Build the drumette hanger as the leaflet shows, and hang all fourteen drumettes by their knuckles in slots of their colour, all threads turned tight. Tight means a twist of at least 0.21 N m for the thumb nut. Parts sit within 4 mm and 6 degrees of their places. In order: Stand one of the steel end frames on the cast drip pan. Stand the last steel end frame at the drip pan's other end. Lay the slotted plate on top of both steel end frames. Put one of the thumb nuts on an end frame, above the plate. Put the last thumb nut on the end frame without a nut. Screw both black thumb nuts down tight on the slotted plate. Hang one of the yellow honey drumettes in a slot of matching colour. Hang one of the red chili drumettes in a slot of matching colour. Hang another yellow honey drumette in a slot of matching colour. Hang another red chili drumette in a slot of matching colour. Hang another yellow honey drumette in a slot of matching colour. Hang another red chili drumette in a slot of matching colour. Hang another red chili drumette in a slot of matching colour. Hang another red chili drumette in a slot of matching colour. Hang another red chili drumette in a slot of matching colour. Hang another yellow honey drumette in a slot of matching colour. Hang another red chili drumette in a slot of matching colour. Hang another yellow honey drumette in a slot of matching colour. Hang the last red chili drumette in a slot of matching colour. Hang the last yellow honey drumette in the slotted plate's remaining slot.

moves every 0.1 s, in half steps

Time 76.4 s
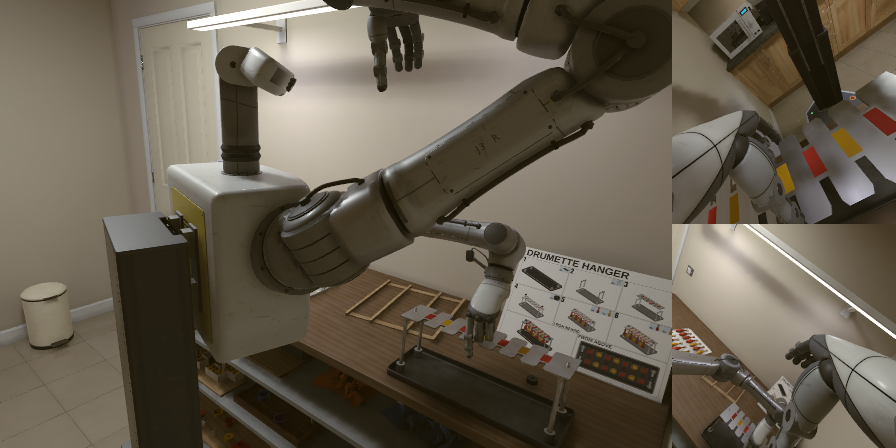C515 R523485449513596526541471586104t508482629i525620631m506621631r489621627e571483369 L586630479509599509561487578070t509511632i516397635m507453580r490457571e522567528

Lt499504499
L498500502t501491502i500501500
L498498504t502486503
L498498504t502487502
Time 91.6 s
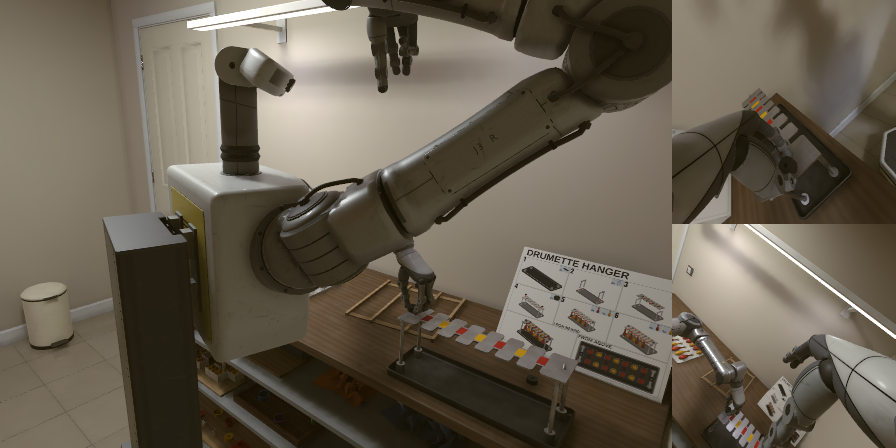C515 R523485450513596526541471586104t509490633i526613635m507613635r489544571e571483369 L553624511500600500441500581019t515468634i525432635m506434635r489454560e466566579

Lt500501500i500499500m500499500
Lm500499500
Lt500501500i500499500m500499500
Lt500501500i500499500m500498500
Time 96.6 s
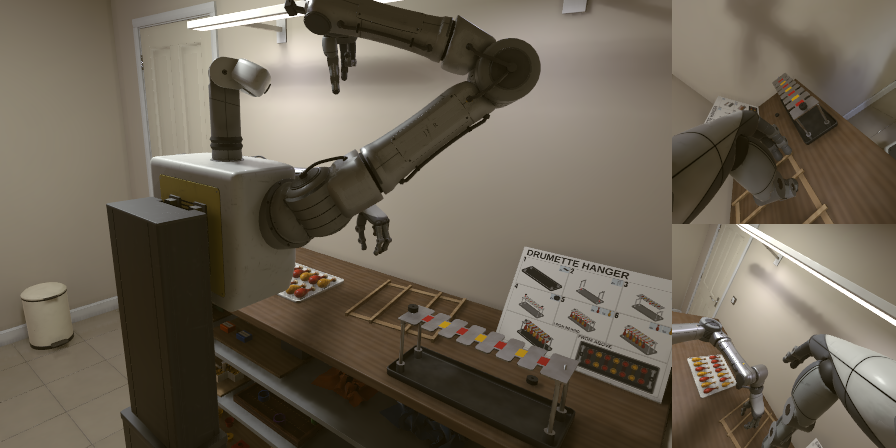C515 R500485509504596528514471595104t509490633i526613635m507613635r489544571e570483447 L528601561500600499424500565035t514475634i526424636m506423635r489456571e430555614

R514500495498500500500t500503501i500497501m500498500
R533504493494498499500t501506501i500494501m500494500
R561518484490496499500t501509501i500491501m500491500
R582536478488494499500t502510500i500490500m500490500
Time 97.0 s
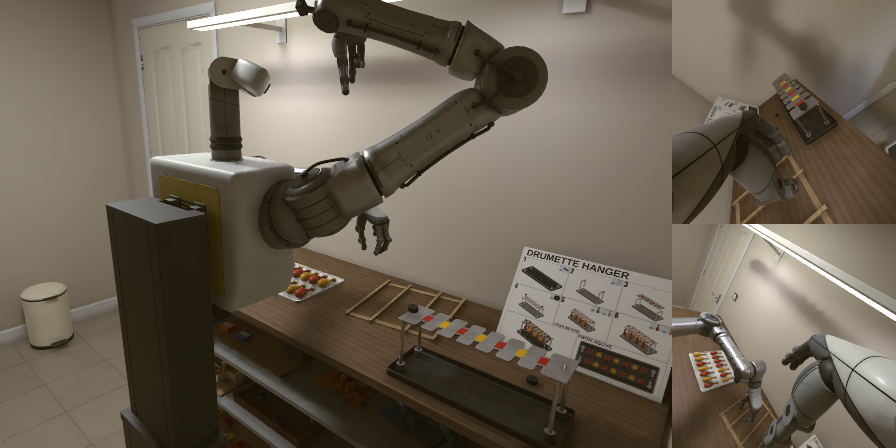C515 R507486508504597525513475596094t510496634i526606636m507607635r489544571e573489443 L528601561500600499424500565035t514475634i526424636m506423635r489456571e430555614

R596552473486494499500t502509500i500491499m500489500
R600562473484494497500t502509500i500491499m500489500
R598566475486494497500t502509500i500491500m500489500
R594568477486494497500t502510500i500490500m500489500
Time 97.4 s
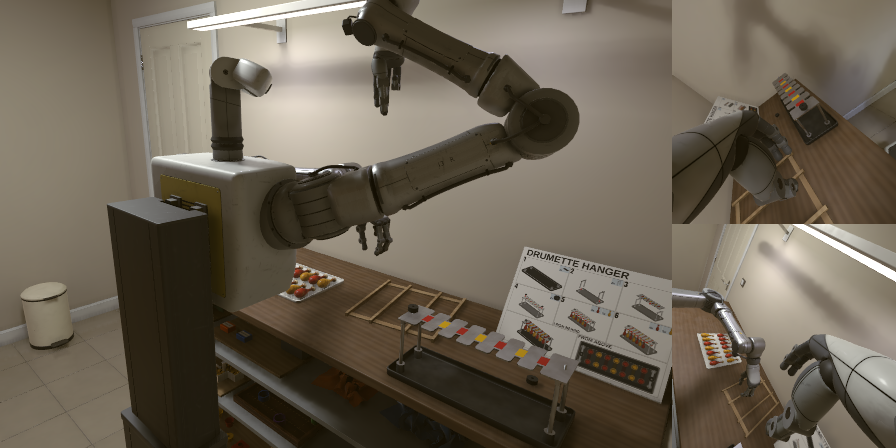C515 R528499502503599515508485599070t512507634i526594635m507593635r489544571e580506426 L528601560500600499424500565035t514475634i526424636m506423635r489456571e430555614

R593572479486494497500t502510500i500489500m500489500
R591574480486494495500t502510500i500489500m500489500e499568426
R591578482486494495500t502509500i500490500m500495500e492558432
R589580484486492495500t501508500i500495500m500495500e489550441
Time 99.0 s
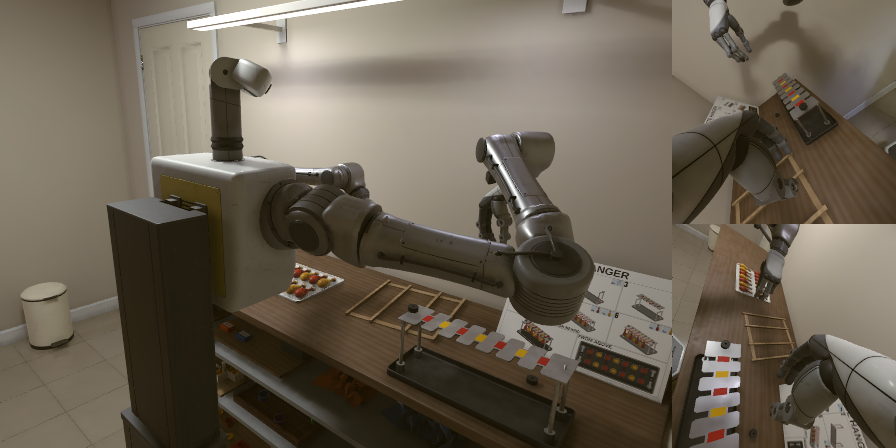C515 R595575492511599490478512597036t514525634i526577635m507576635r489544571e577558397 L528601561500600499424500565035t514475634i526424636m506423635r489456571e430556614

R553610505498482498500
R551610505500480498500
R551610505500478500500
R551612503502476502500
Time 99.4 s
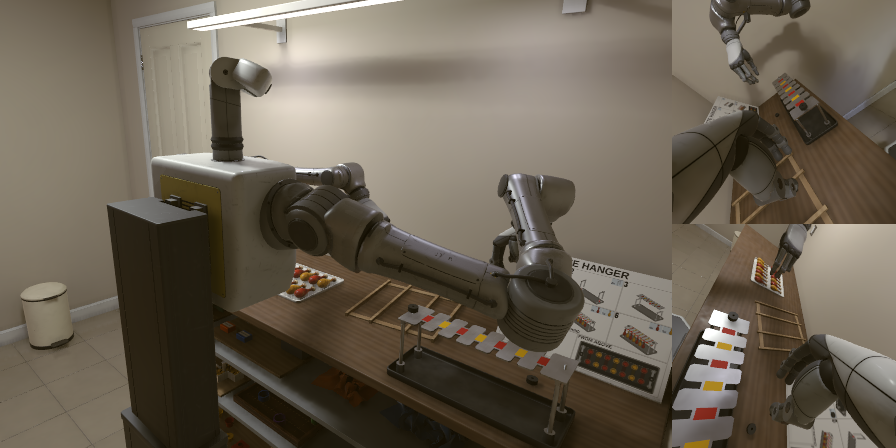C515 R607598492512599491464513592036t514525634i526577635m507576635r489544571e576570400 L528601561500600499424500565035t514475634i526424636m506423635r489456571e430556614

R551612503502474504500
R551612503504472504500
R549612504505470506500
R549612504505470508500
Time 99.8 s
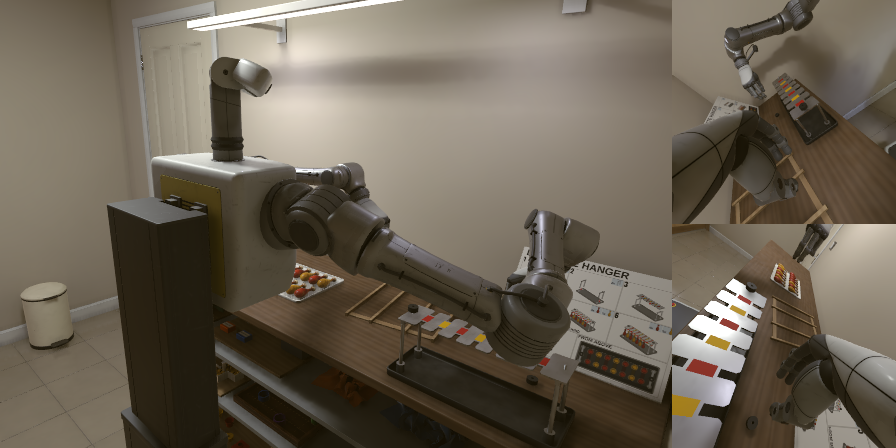C515 R618622492509599496446509584036t514525634i526577635m507576635r489544571e576581408 L528601561500600500424500565035t514475634i526424636m506423635r489456571e430555614

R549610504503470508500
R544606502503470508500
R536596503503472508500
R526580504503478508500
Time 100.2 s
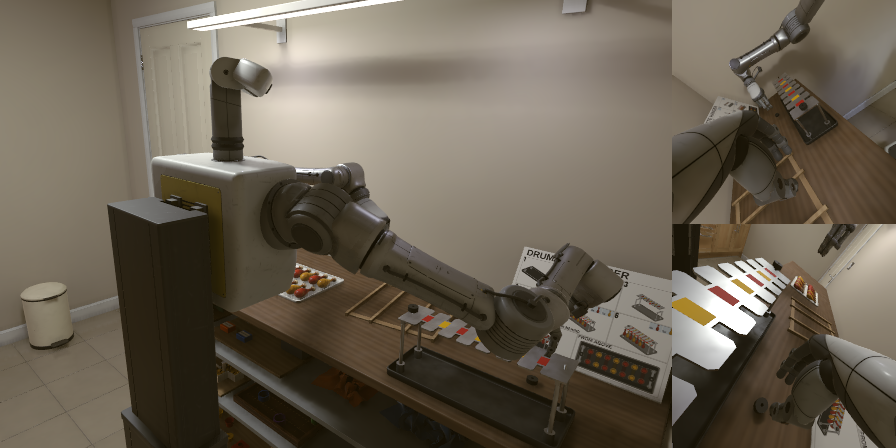C515 R628645491502600500430502571036t514525634i526577635m507576635r489544571e578588425 L528601561500600500424500565035t514475634i526424636m506423635r489456571e430555614

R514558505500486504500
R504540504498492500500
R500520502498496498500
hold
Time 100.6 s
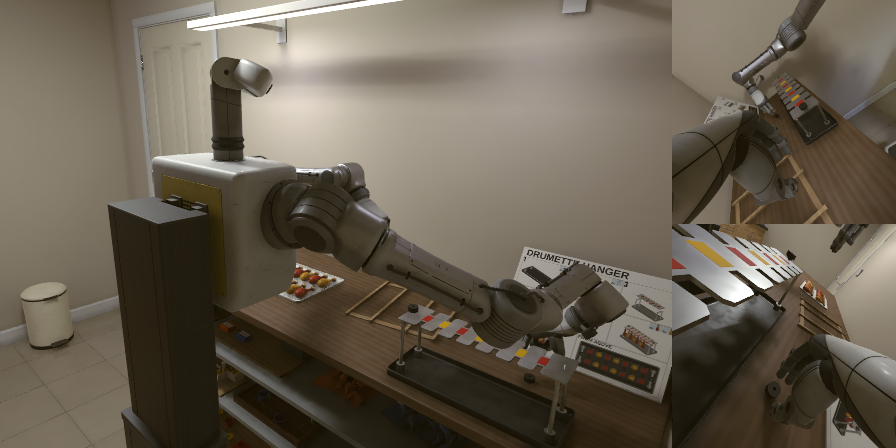C515 R631655492500600500425500566036t514525634i526577635m507576635r489544571e579589435 L528601561500600499424500565035t514475634i526424636m506423635r489456571e430555614

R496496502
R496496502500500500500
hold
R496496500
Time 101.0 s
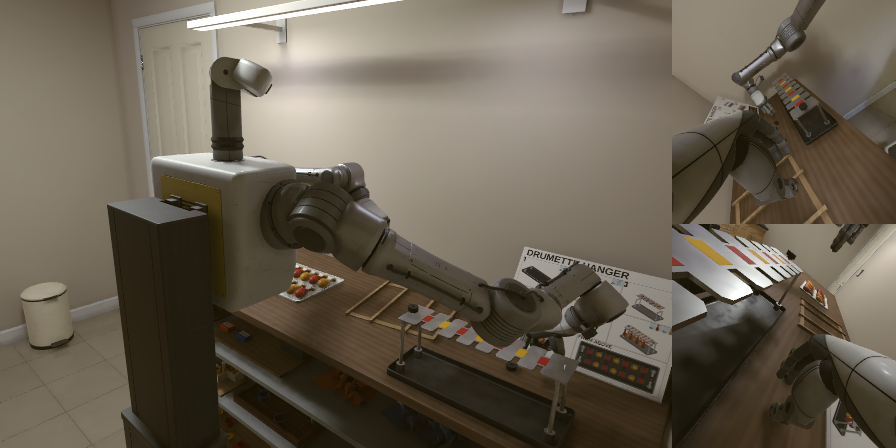C515 R631655492500600500425500566036t514525634i526577635m507576635r489544571e579589436 L528601561500600499424500565035t514475634i526424636m506423635r489456571e430555614

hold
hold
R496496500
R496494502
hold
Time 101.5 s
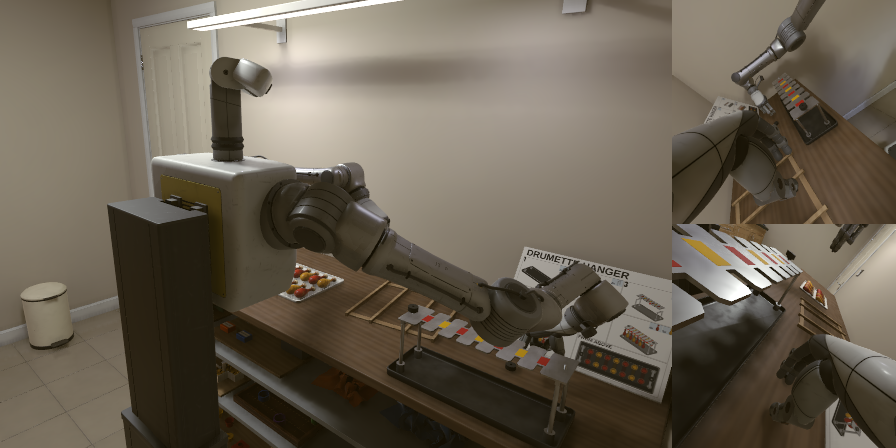C515 R631654492500600500425500566036t514525634i526577635m507576635r489544571e579589435 L528601561500600499424500565035t514475634i526424636m506423635r489456571e430555614

hold
hold
R489474509502498498500
R480454522504498498500
R465450539506498495500
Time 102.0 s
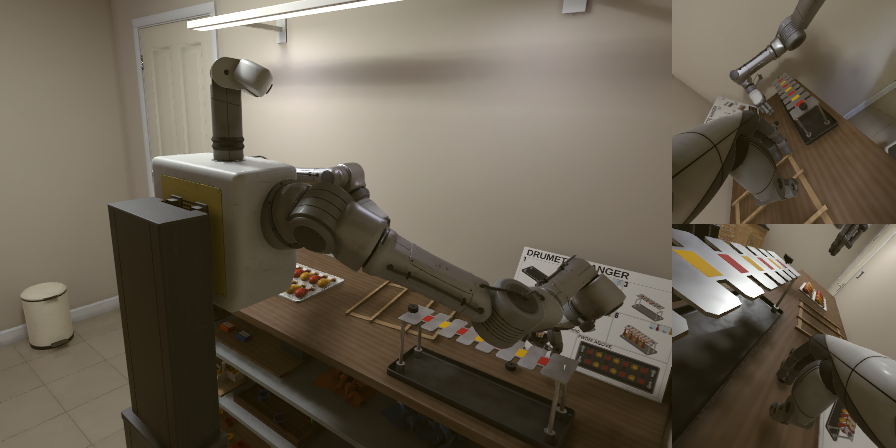C515 R630651494501600501424500565036t514525634i526577635m507576635r489544571e579589433 L528601561500600499424500565035t514475634i526424636m506423635r489456571e430555614

R453468555506496495500
R457498560502500500500
R469526553496504504500
R481540534494504505500
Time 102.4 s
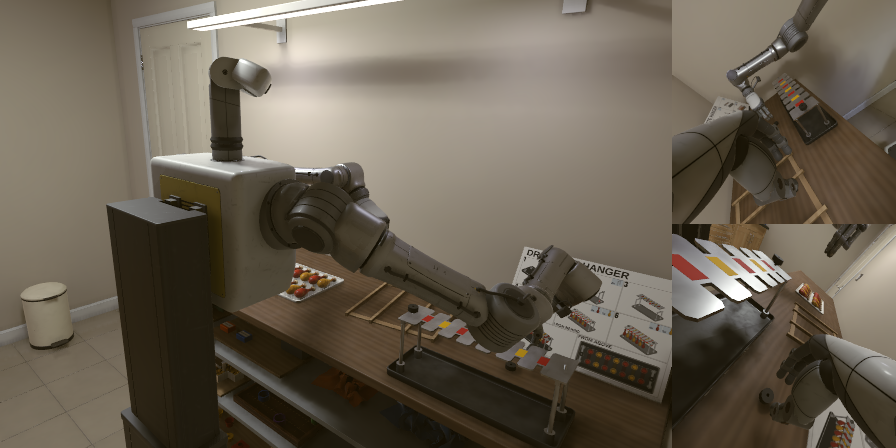C515 R622649506501600502424500565036t514525634i526577635m507576635r489544571e578592435 L528601561500600499424500565035t514475634i526424636m506423635r489456571e430555614

R489538515
R494522503
hold
R496496498500500500500
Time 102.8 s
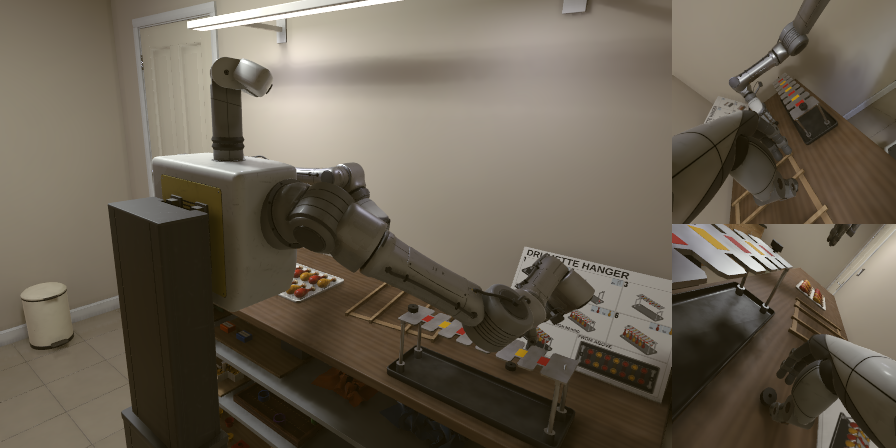C515 R621655508500600500424500565036t514525634i526577635m507576635r489544571e577594438 L528601560500600499424500565035t514475634i526424636m506423635r489456571e430555614

hold
R498498500
hold
R496502498
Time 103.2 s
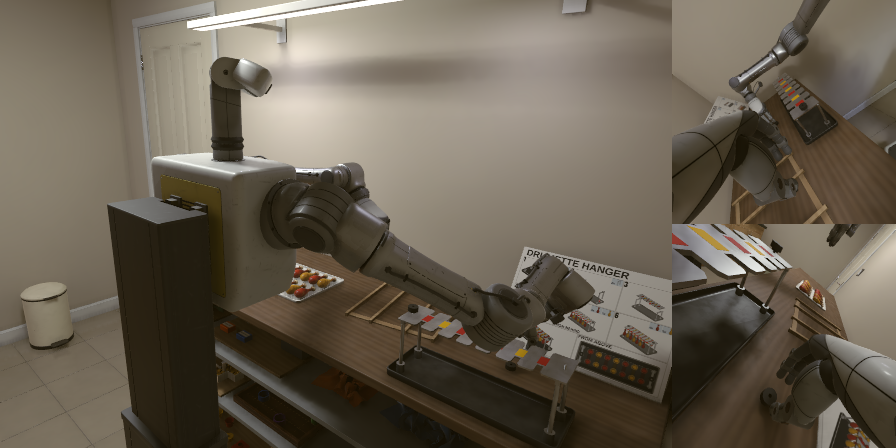C515 R622655508500600500424500565036t514525634i526577635m507576635r489544571e577594439 L528601561500600499424500565035t514475634i526424636m506423635r489456571e430555614

R494518499
R494538501t500502500i500499500m500498500
R496546500t501505500i500495500m500495500
R496540502m500495500
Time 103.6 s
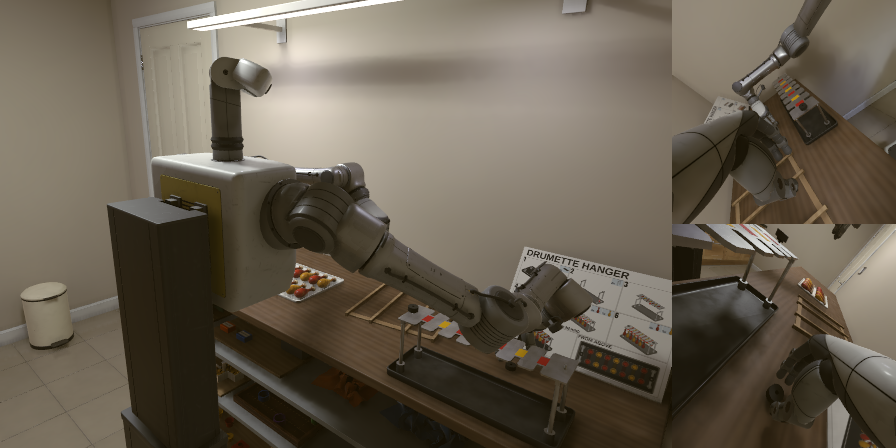C515 R621662508500600500424500565032t515526634i526575635m507574635r489544571e576596441 L528601560500600499424500565035t514475634i526424636m506423635r489456571e430555614

R496524500t501504500i500495500m500495500
Rt501504500i500495500m500495500
Ri500495500
Rt500501500
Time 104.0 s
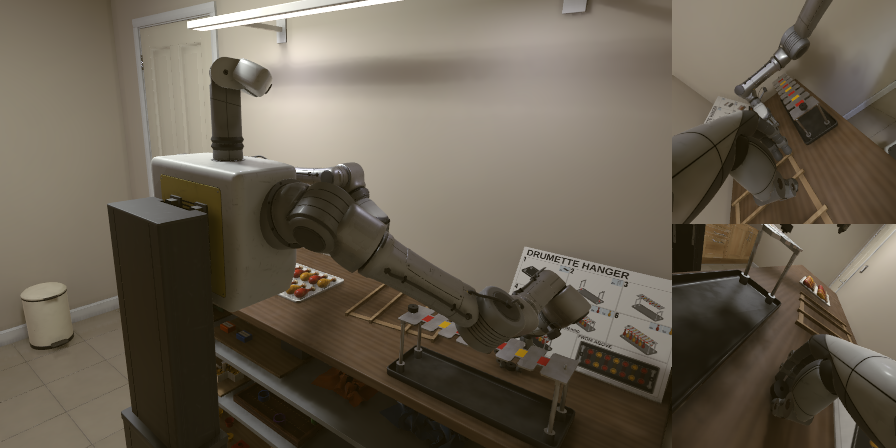C515 R621665508500600500424500565023t515530634i526569636m507569636r489544571e575597442 L528601561500600499424500565035t514475634i526424636m506423635r489456571e430555614

Rt500504499i500499499m500499499
Rt501508498i499498499m500497498r500500497
Rt501512497i499496499m500495498
Rt501511497i499496499r500500497
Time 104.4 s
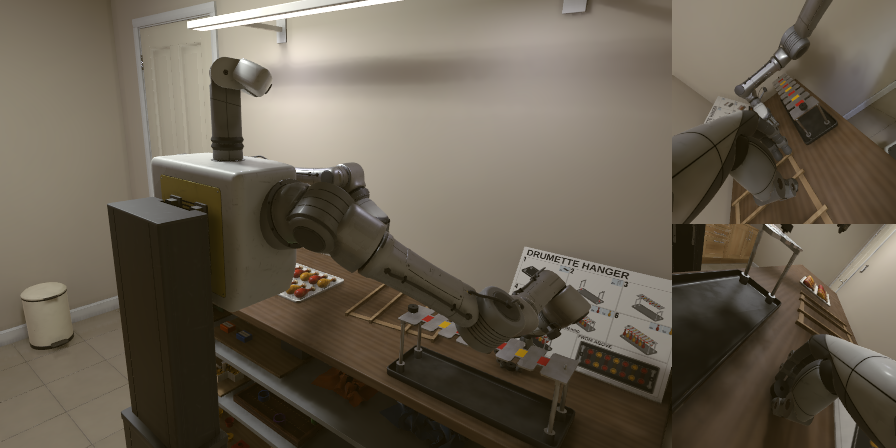C515 R621665508500600500424500565021t515531634i525569635m507568635r489544569e575597442 L528601561500600499424500565035t514475634i526424636m506423635r489456571e430555614

Rt501511497i499494498r500500497
Rt501511497m500494498r500500497
R496494498t500510498r500500497
R496474498t500510498r500501497
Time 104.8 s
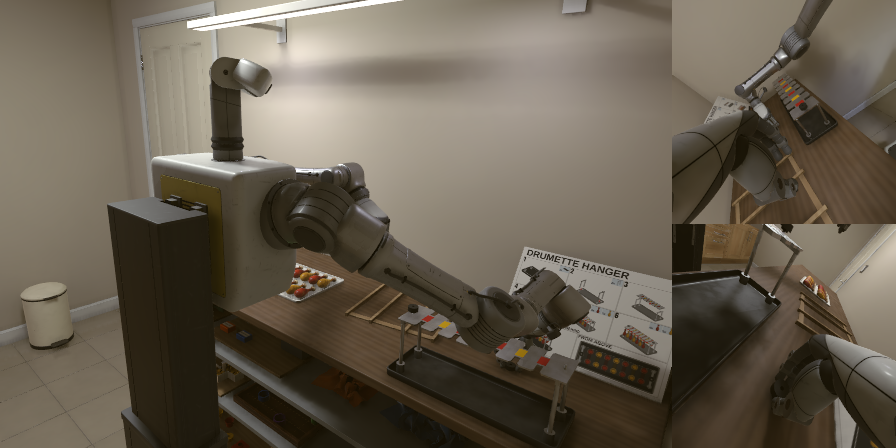C515 R621665508500600500424500565021t515531634i525569635m507568635r489544565e575597442 L528601561500600499424500565035t514475634i526424636m506423635r489456571e430555614

R498448496500502500500t500511497r500501497
R499422484500510502500t501511497i500495499m499495498r500501497
R501406468498522502500t501511497
R503400449496534504500t500511497r500501498
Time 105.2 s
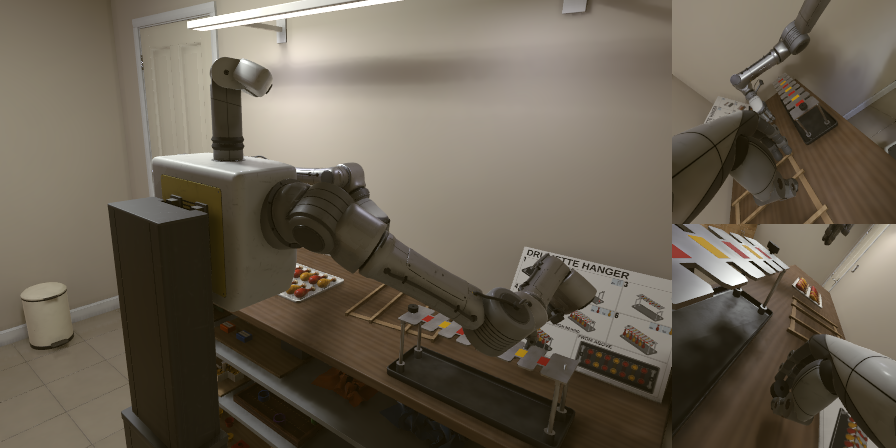C515 R621651505500600499430500571020t515531634i526569635m506568635r489545562e576594433 L528601561500600499424500565035t514475634i526424636m506423635r489456571e430555614

R504400435496542504500t500511497i499495499e502466407
R503404427497548506500t500511497r500502499e497462402
R501406426499554506500t500511497e488460397
R501412420500556504500t500511497
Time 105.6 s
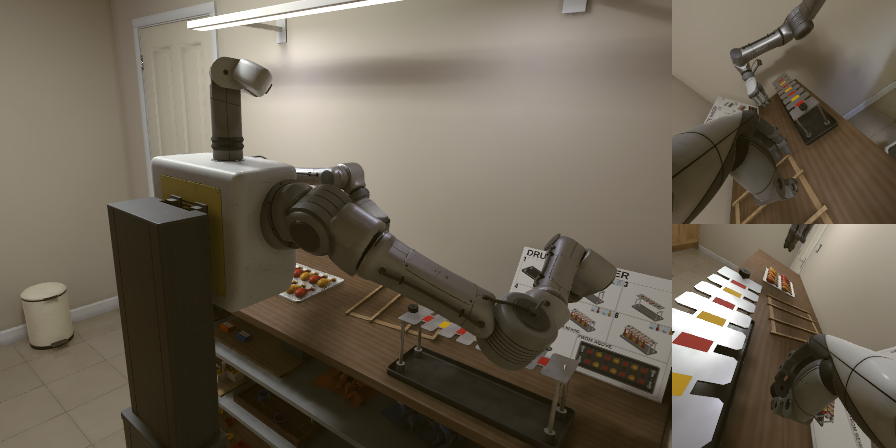C515 R622632491496600498457500590020t515532634i526569635m506568635r489547560e575586411 L528601560500600499424500565035t514475634i526424636m506423635r489456571e430555614

R500420412500556502500t500510497
R499434402500554500500t500510497
R496448396502550498500t500510497
R498466394502544496500t500511497
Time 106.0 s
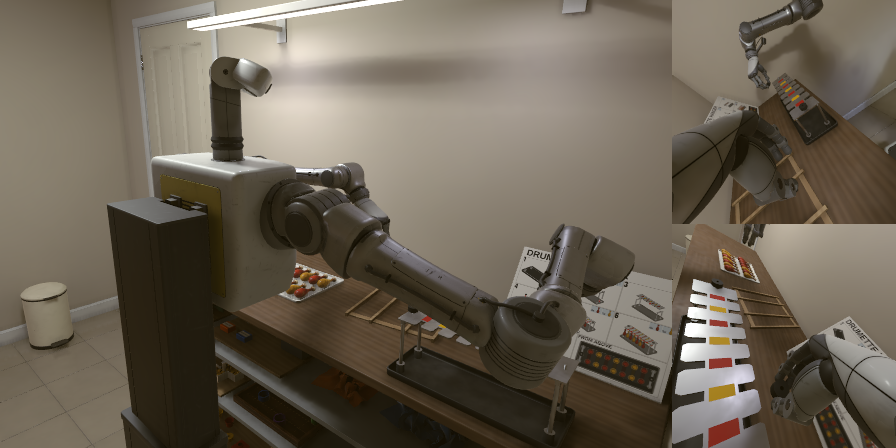C515 R622618472496600500493500600020t515532634i526569635m506567635r489547560e566577387 L528601561500600499424500565035t514475634i526424636m506423635r489456571e430555614

R498480396500538496500t500511497
R500498410500530496500t500510497
R499512428500522496500t500510497
R500524454498514496500t500510497
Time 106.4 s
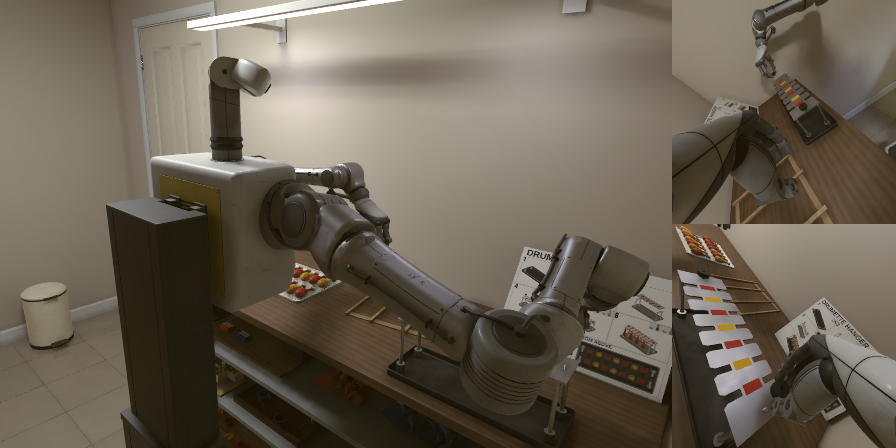C515 R623616454499600501514499599020t515532634i526569635m506567635r489547560e554576373 L528601560500600499424500565035t514475634i526424636m506423635r489456571e430556614

R498528476t500510498
R497518492t500510498
Rt500510498
Rt500511497
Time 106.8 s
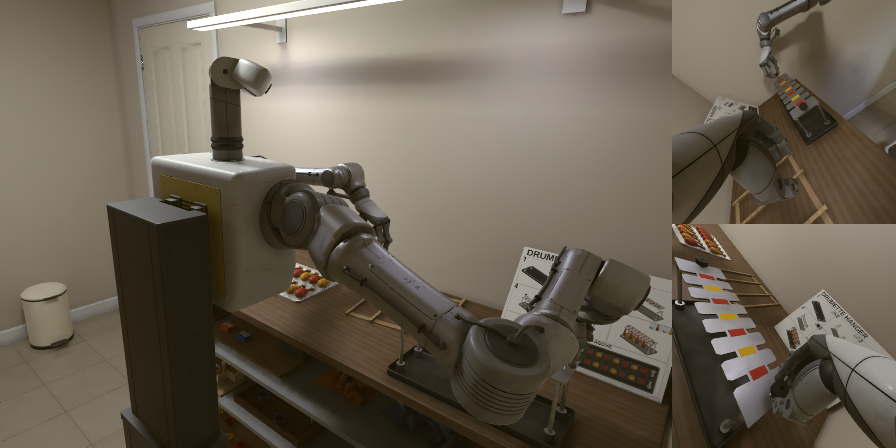C515 R623621450500600500519500598020t515531634i526569635m506567635r489547560e552577371 L528601561500600499424500565035t514475634i526424636m506423635r489456571e430556614

Rt500511497
Rt499511497
R498498498502502504500t499510497i499494498
R498502496505502508500t499510497
R498504498t499510497
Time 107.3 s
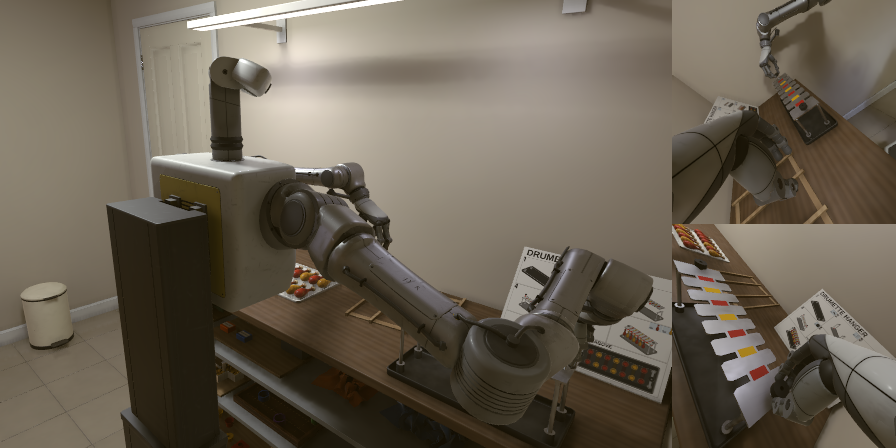C515 R623621450497600502519499598020t515531634i526568635m506567635r489547560e552578372 L528601561500600499424500565035t514475634i526424636m506423635r489456571e430555614

R498506498t499511498i499495499
R496506500498500496500t499511498
R494506501495500492500t499511498
R494506501t499511497
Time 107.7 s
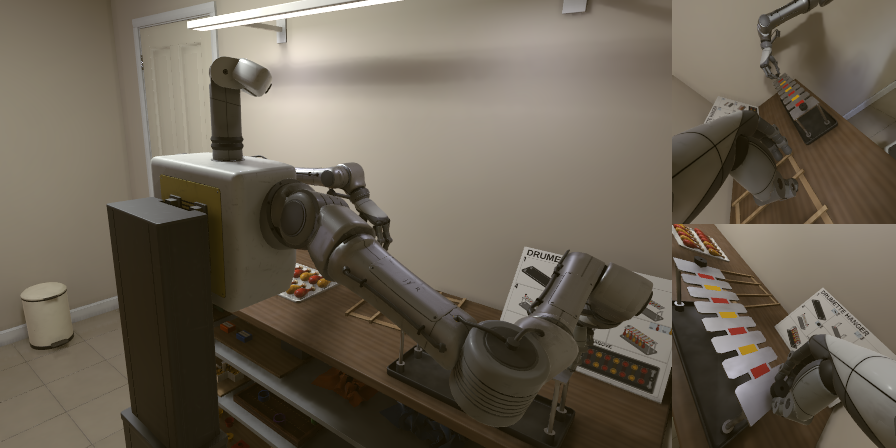C515 R623623450499600501519499598020t515531634i526568635m506567635r489547560e551578372 L528601561500600499424500565035t514475634i526424636m506423635r489456571e430555614

R496510498t499511497
Rt499511497m500496499
Rt499511497
Rt499511497
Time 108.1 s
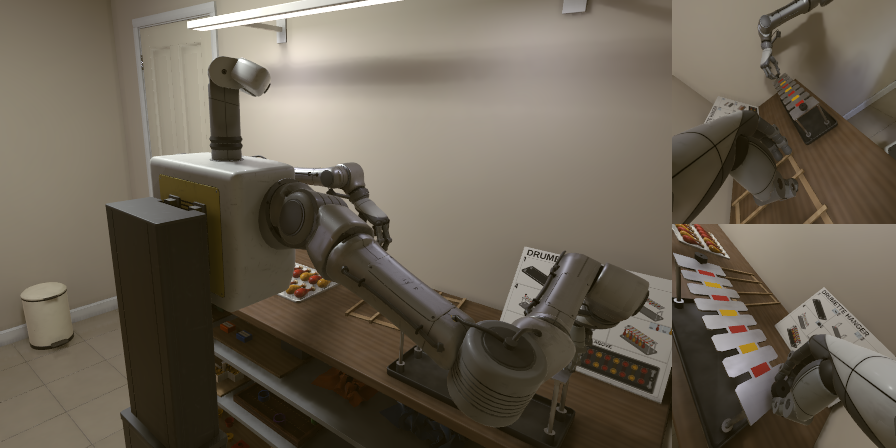C515 R623623450500600501519499598020t515531634i526568635m506567635r489547560e551579372 L528601561500600499424500565035t514475634i526424636m506423635r489456571e430556614

Rt499511497
R496504498t499511497
R496492500t499510497
R498482498t499510497
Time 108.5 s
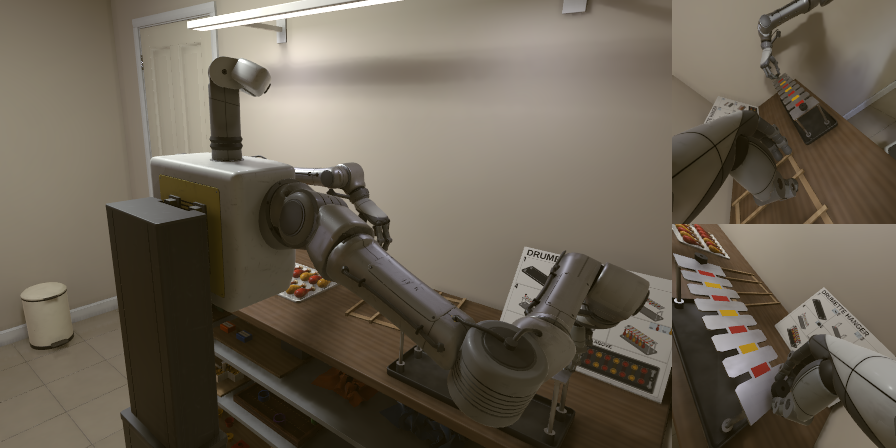C515 R623623450500600500519500598020t515532634i526569636m506568635r489547560e551578371 L528601561500600499424500565035t514475634i526424636m506423635r489456571e430556614

R498482498t498510497i499494498
Rt498510497
R494494501t498510497
Rt498510497
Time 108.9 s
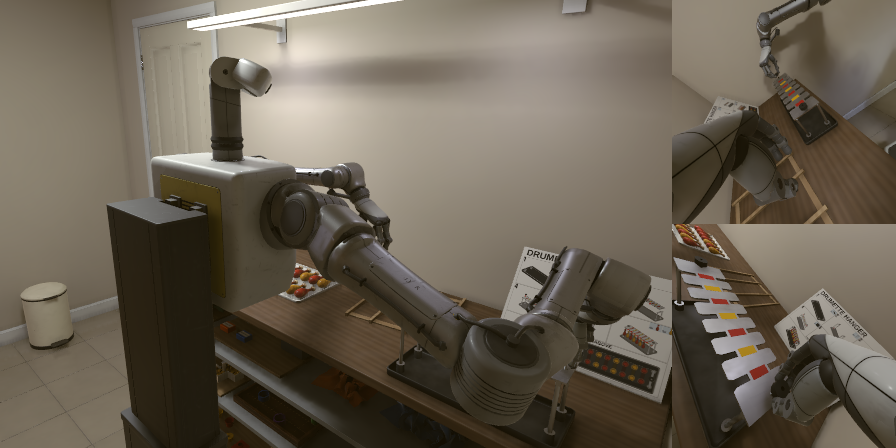C515 R623621449500600500519500598020t515531634i526568635m506568635r489547560e551577371 L528601561500600499424500565035t514475634i526424636m506423635r489456571e430555614

Rt498510497
Rt498510497
R498498500500500498500t498510498
R496500500497500490500t498510498
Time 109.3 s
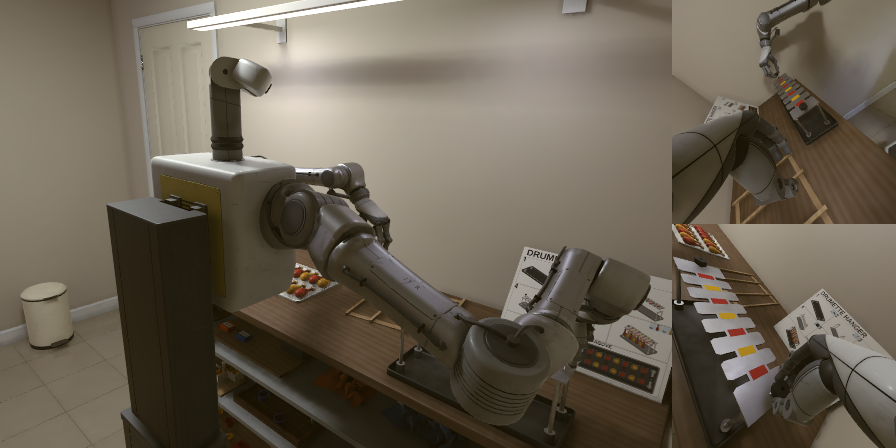C515 R623621450500600500519500598020t515531634i526568635m506567635r489547560e552577371 L528601561500600499424500565035t514475634i526424636m506423635r489456571e430555614

R494500503496500482500t498511498
R492502503499500484500t498511497
R494502501t498511497
R498502500t498511497
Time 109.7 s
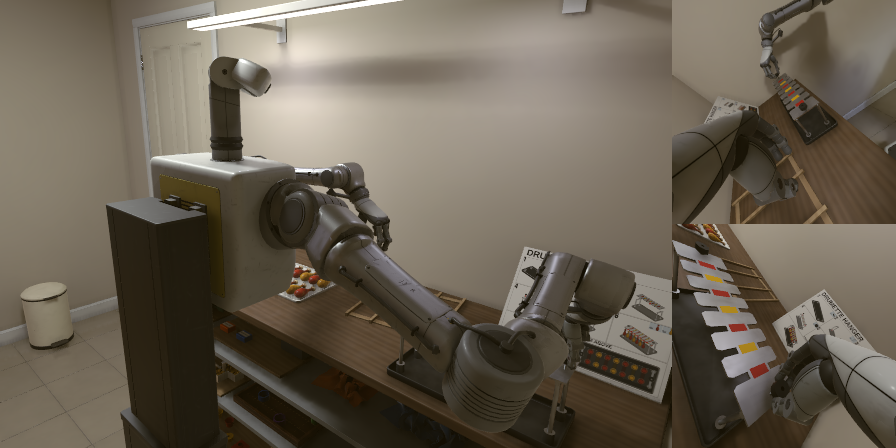C515 R623622450509600499519500598020t515531634i526568635m506567635r489547560e549578369 L528601561500600499424500565035t514475634i526424636m506423635r489456571e430555614

R498500500t498510497
Rt498510497
Rt498510497m501496498
Rt498510497
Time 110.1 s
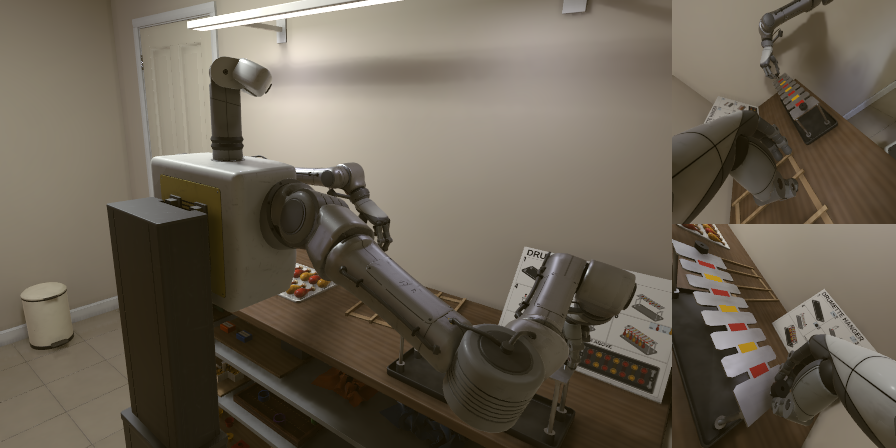C515 R623622450509600499519500598020t515531634i526568635m507567635r489547560e549579370 L528601561500600499424500565035t514475634i526424636m506423635r489456571e430555614

Rt498511497
R496498498t498511498m500496499
R496502500t497511498
R496504500t497511498
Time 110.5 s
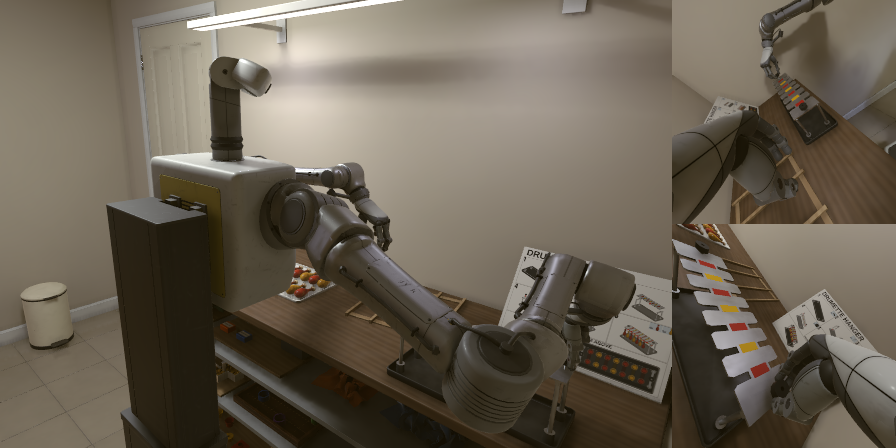C515 R623622450509600499519500598021t515531634i526568635m507568635r489547560e549579370 L528601561500600499424500565035t514475634i526424636m506423635r489456571e430555614

R498506500t498511497
R498506498t498511497
R496506500t498511497
R496506500t497510497
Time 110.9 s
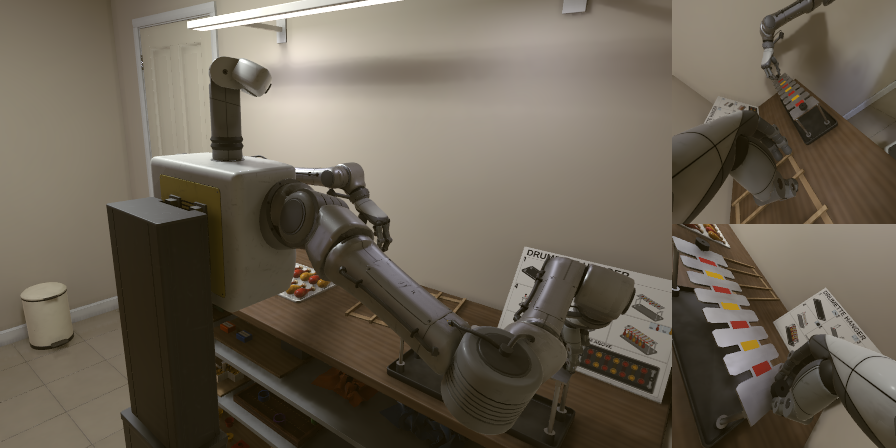C515 R623624450509600499519500598021t515531634i526569635m507568635r489547560e549580370 L528601561500600499424500565035t514475634i526424636m506423635r489456571e430555614

Rt497510497
Rt497510497
Rt497510497
Rt497510497
Rt497510497 L498498498
Rt497510497 L503488488500496500500
Rt497510497 L512478475498492502500
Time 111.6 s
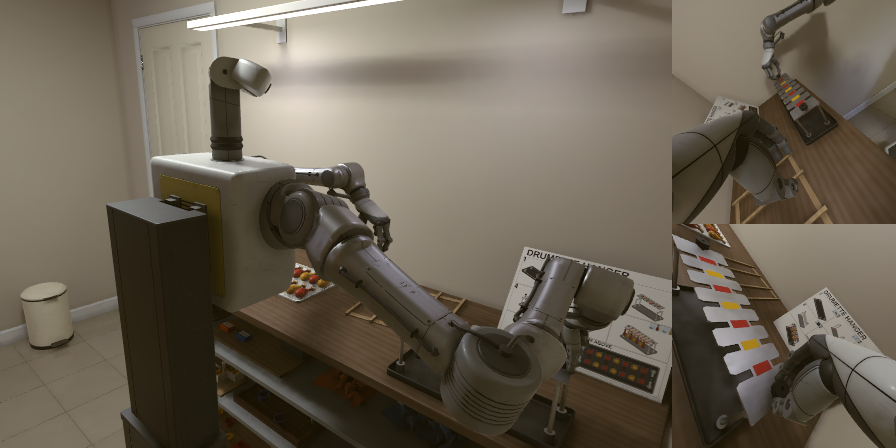C515 R623625450509600499519500598021t515531634i526568635m507568635r489547560e549580370 L528601560500600499424500565035t514475634i526424636m506423635r489456571e431555614

Rt497510497 L528476451498484502500
Rt497510497 L542484432496476502500
Rt497510497 L550492415496470504500
Rt497510497 L555498405494464505500
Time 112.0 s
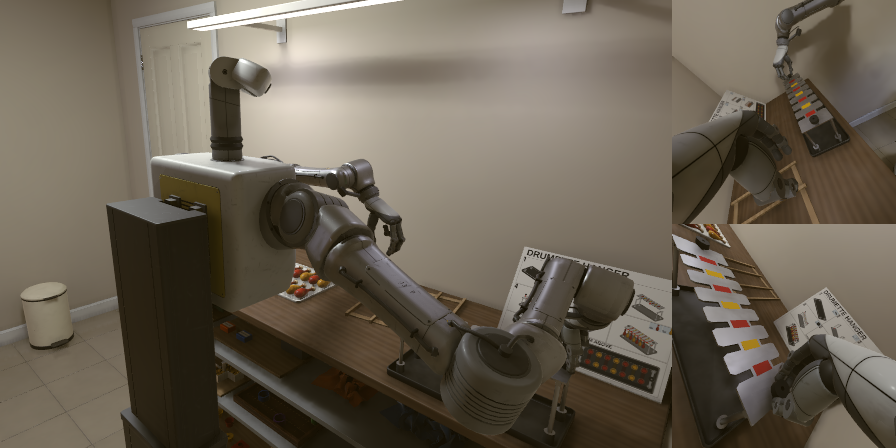C515 R623625450509600499519500598021t515531634i526568635m507568635r489547560e549580370 L537597547497600497414499552035t514475634i526424636m506423635r489456571e443555610

Rt497510498 L557504400494458503500m501500500
Rt497510498 L553508405494454501500
Rt498510498 L542518414500450498500
Rt498511497 L529526425504446498500
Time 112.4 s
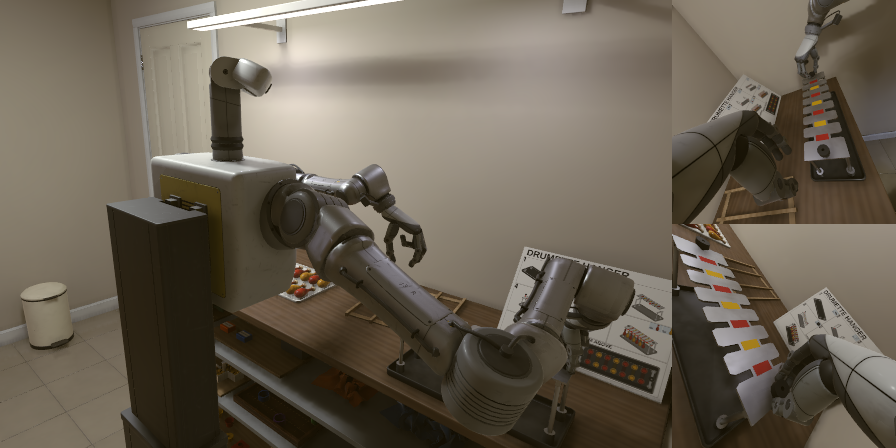C515 R623625450509600499519500598021t515531634i526568635m507568635r489547560e549580370 L548599527496600493402498522035t514475634i526424636m507423635r489456571e461561599

Rt498511497 L520536430508446497500
Rt498511497 L516542434510450497500
Rt497510497 L511546443510460495500
Rt497510497 L508546455508468497500
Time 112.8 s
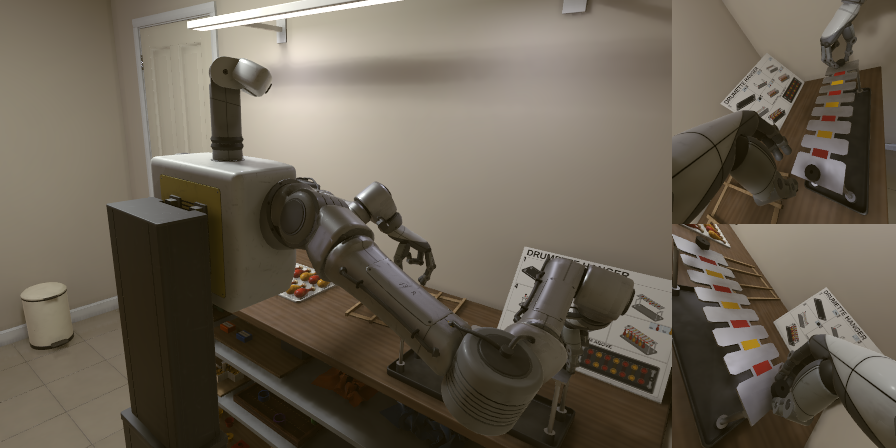C515 R623625450509600499519500598020t515531634i526568635m507568635r489547560e549580370 L552608514499600497401499487035t514475634i526424636m507423635r489456571e474569585

Rt497510497 L503544472506480499500
Rt497510497 L501536486504490500500
Rt497510497 L497520494
Rt497510498 L496506498
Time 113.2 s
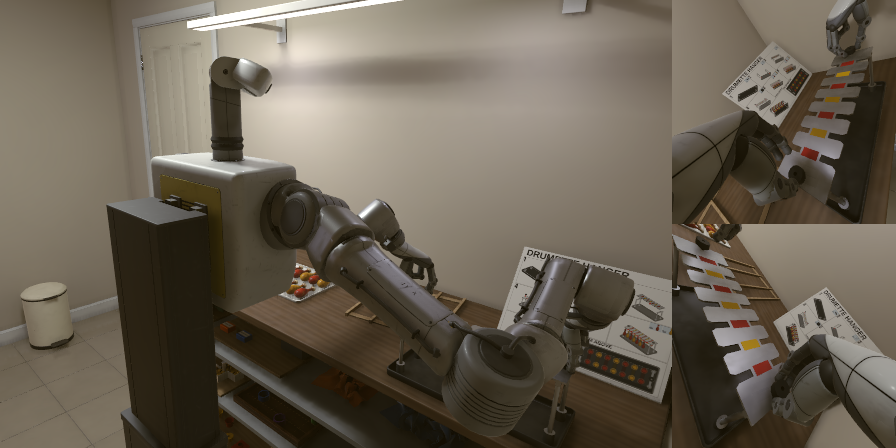C515 R623625450509600499519500598021t515531634i526568635m507568635r489547560e549580370 L553615510500600500403500478035t514475634i526424636m507423635r489456571e477574579

Rt498510498
Rt498510498
Rt498510497m499495498
Rt498510497
Rt498510497 L496498502
Rt497510498
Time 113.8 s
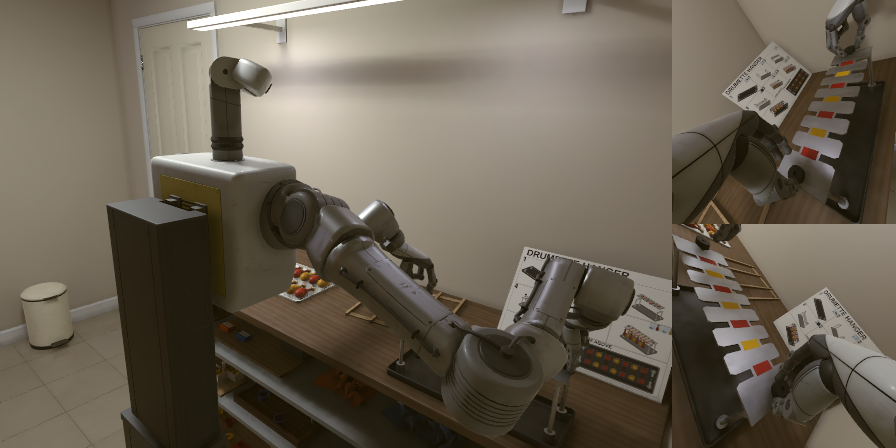C515 R623625450509600499519500598020t515531634i526568635m506567635r489547560e549580370 L553615510500600500402500478035t514475634i526424636m507423635r489456571e477574579

Rt497510498
Rt497510498 L496498500
Rt497511497
Rt497511497
Rt497510497 L496506500
Rt497510497 L496524502500498500500e500508496
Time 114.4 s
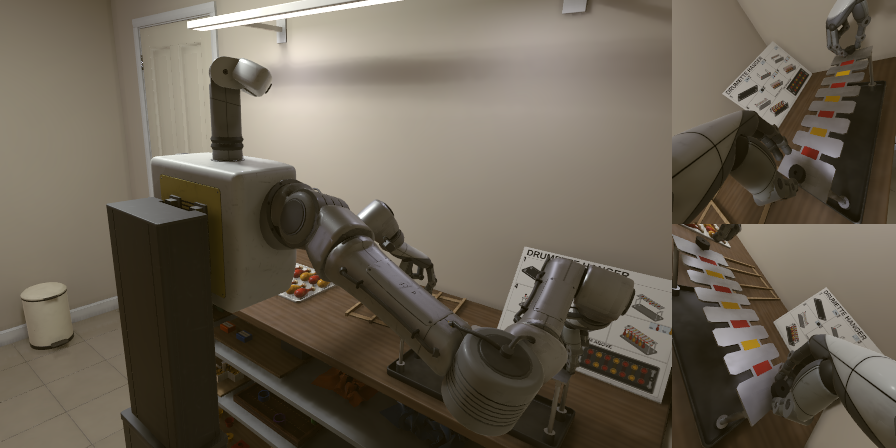C515 R623625450509600499519500598020t515531634i526568635m506567635r489547560e549580370 L553616510500600500402500478035t514475634i526424636m507423635r489456571e477574579

Rt497510497 L498538502t500498500i500504500m500503500
Rt497510497 L498538502t501496500i500506500m500505500
Rt497510498 L496528500i500506500m500505500
Rt497510498 Lt501497501i500505500m500505500
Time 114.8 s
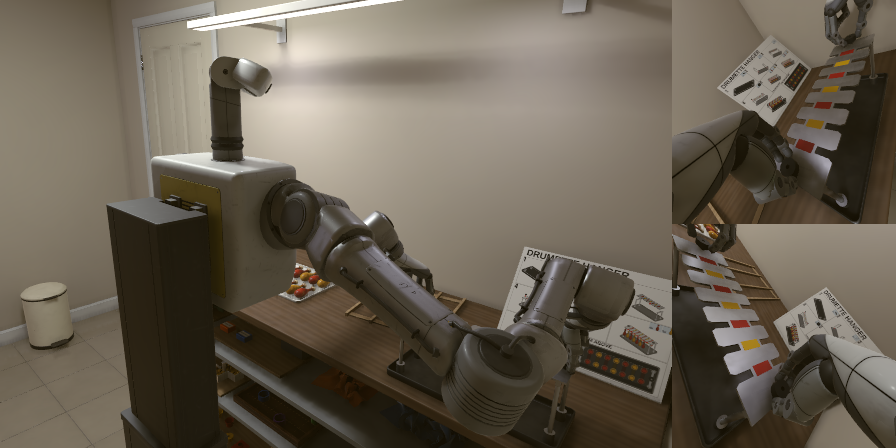C515 R623625450509600499519500598020t515531634i526568635m506567635r489547560e549580370 L553623511500600500403500477027t515472634i526429636m507428635r489456571e476577578

Rt497510498 Lt500497501m500504500
Rt497511497 Lt501496500
Rt497511497 Lt500498499i500502499
Rt497510497 Lt500494498i499504499m499502499r500500499
Rt497510497 Lt501490497i499506498m499505498r500500497
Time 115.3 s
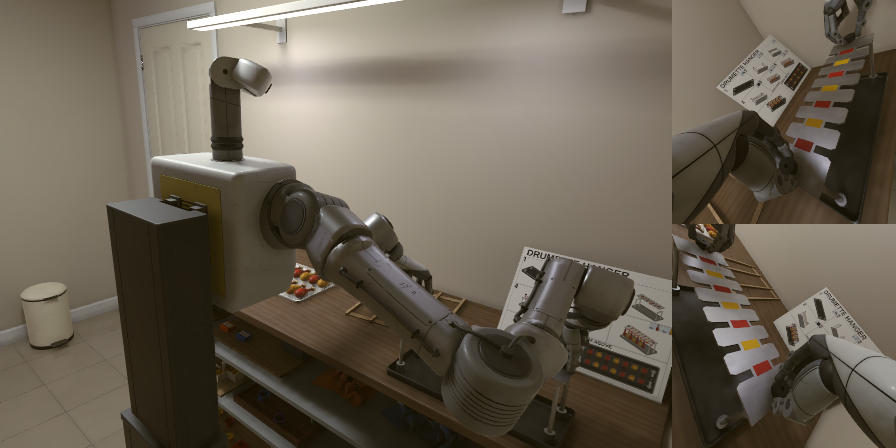C515 R623625450509600499519500598020t515531634i526568635m506567635r489547560e549580370 L553624511500600500403500477022t515470634i526432635m507431635r489456571e476578578

Rt497510497 L498498500500520500500t501489497
Rt497510498 L498498500500560500500t501489497i499506498m500505498r500500497
R496498500t497510498 L496498500500592500500t500489497r500500497e475450553
Rt497510498 L494498503500606500500t500490498r500500497
